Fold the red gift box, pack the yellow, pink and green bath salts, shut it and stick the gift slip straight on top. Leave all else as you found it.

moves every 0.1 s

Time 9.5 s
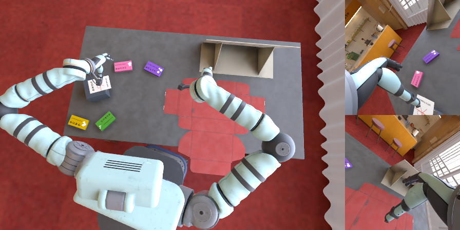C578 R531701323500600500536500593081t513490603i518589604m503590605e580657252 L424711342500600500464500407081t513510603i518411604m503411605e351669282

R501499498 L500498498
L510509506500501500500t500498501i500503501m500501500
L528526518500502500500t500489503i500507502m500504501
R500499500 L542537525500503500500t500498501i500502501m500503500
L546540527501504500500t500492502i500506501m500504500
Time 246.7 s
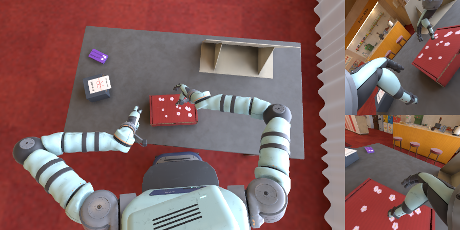C578 R504744321448584483491514599071t511498604i518581605m503581605e595678281 L457728289499600507485507401074t512505604i518420607m503417605e386658247

R533479483506494489500 L488486507492503499500
R536482481506493488500t501500500e525472495
R537482480506492487500 L501499500
R537483480505492486500 Li500496498
R536483480505493486500 Li500496498
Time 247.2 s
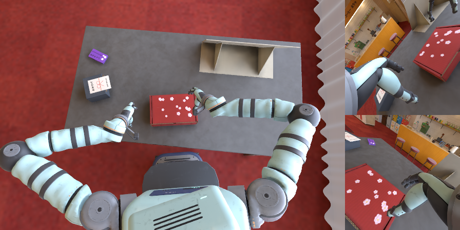C578 R524735311470595489481506598071t513498605i518581605m503581605e609664277 L454725291500600500482500402073t512504604i518421607m503417605e385652245

R536483479506493487500 Li500496498
R536483479506492487500
R534484481505493487500
R529486483504494489500
R523489487504495491500
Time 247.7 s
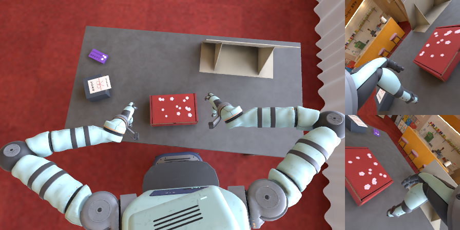C578 R543726301493600497469501595071t513498605i518581605m503581605e621653268 L454725291500600500482500402073t512504604i517420607m503417605e385652245

R516492491503497493500e507488492
R510495494501498496500
hold
hold
hold
hold
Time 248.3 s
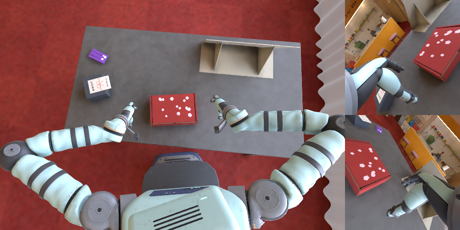C578 R548725299500600500466500594071t513498605i518581605m503581605e624649265 L454725291500600500482500402073t512504604i517420607m503417605e385652245

hold
R501499499
L501499499
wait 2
L500498499
hold
B501502504
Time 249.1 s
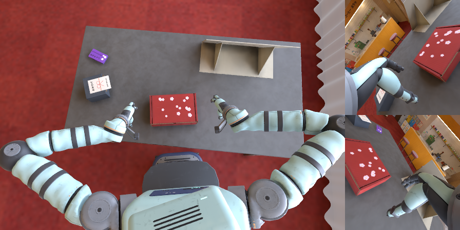C578 R549725299500600500466500594071t513498605i518581605m503581605e624649265 L454725291500600500482500402073t512504604i517420607m503417605e385652245

B503510515
B505520531
B506530546
B508537557
B509542564
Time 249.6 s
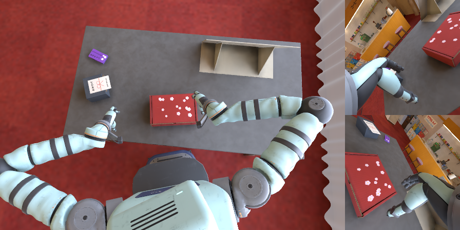C578 R523725305500600500454500589071t513498605i518581605m503581605e601650282 L430724285500600500496500400073t512504604i517420607m503417605e367651229

B509543567
B509541565
B508537558
B507530548
B505521534
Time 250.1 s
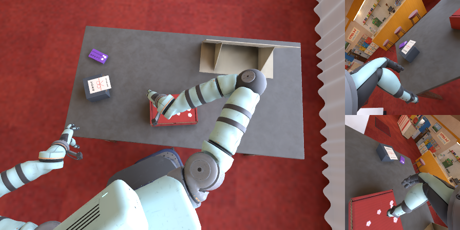C578 R476724307500600500435500576071t513498605i518581605m503581605e559649302 L390725265501600500518500402073t512504604i517420607m503417605e343652198

B503511518
B503505509
B508507516
B516514532
B523520547
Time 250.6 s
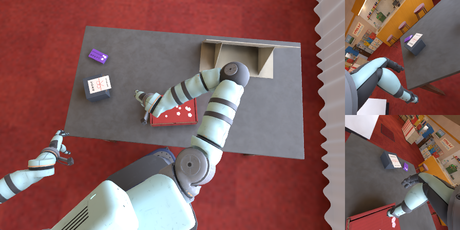C578 R463725308499600500429500570071t513498605i518581605m503581605e543650309 L381724260499600500527500404073t512504604i517420607m503417605e336652188

B529526558
B532530565
B533530567
R503498498 B532529565
B529526559
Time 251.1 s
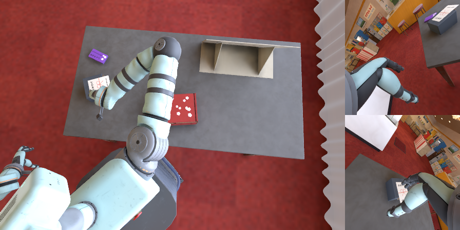C578 R411725309501600499414501551071t513498605i518581605m503581605e492649330 L344725243501600500549500413073t512504604i517420607m503417605e320652162

B523521549
B517515535
B509509519
hold
hold
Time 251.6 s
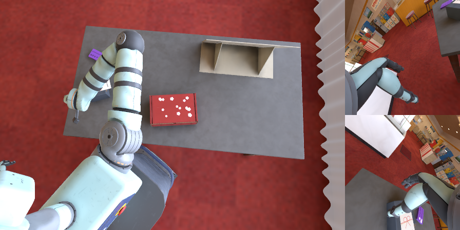C578 R390725304501600500409501541071t513498605i518581605m503581605e468649335 L330725231501600500558500419073t512504604i517420607m503417605e316652149

hold
hold
hold
hold
hold
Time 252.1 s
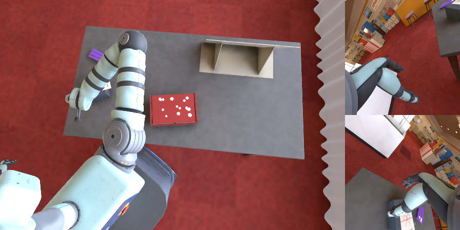C578 R391725305500600500409500541071t513498605i518581605m503581605e468650335 L331725231500600500558500419073t512504604i517420607m503417605e316652149

hold
hold
hold
R514504517500493507500t500505500i500493500m500495500
R527510534501485513500t500510500i500488500m500489500
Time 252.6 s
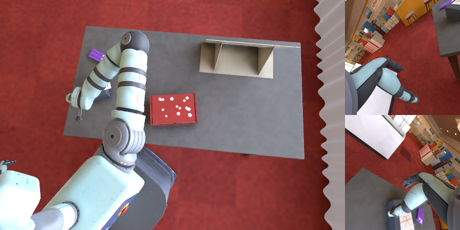C578 R393726308496600499407497537069t513499605i518580605m503580605e474650334 L331725231500600500558500419073t512504604i517420607m503417605e316652149

R535512540502482515500t500511500i500487500m500488500
R535511538502483515500t500510500i500487500m500488500
R528508529501486512500t500510500i500489500m500488500
R519506520500489508500t500510500i500495500m500495500
R514506516500491507500t500508500i500496500m500495500
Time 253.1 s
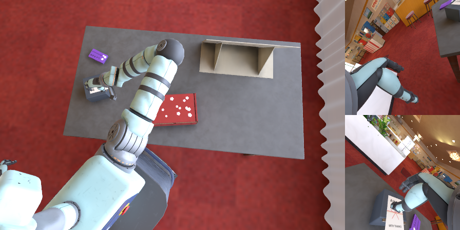C578 R407731326473596497404474510036t513514605i518562605m503563605e499650326 L331724231500600500558500419073t512504604i517420607m503417605e316652149

R514506515501492506500t500507499i500494499m500496499
R521508522501490508500t500501500i500498500m500497500
R528510532501486512500t500506498i500496499m500497499
R532510536501485514500t500499500i500502500m500500501
R528509532501487513500t500499500e504536490
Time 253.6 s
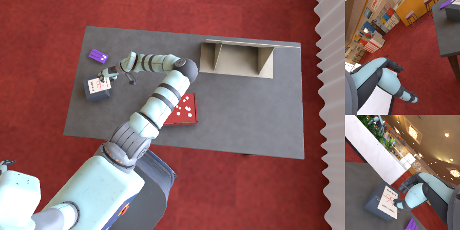C578 R419736340458590490411457488024t513521604i518557605m503559605e511669318 L331724231500600500558500419073t512504604i517420607m503417605e316652149

R519507523501490510500i500502501
R512505515501492507500
R506501508500495504500m500500499
R502499502
hold
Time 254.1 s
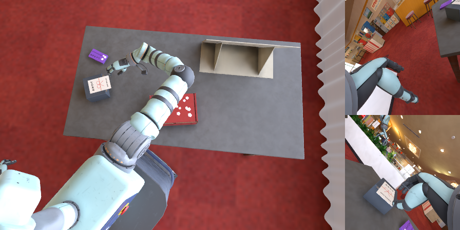C578 R426739349449585485418447477028t513519604i518559605m503560605e509678318 L331725231500600500558500419073t512504604i517420607m503417605e316652149

hold
hold
hold
hold
hold
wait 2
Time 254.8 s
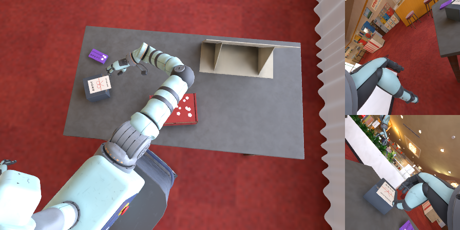C578 R425739349449585485418447477028t513519604i518559605m503560605e509678318 L331725231500600500558500419073t512504604i517420607m503417605e316652149

R498510498498500511500
R497522498495500522500
R497527499493500525500
R496528498493500524500
R494525497494500522500
